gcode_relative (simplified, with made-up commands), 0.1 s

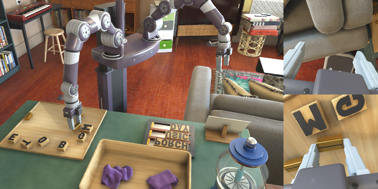R 140 -556 54, 0 0 -100, 30 -95 0, 48. L 568 233 258, 15 0 -99, 0 -100 0, 94. Base. Camera 1038 -1120 895, -53 66 -54, 77 64 3

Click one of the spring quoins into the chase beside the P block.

T1 G91 G1 X10.3 Y4.4 Z11.0 A0.0 B0.3 C0.2 S38.6
T2 G91 G1 X-0.3 Y0.3 Z0.1
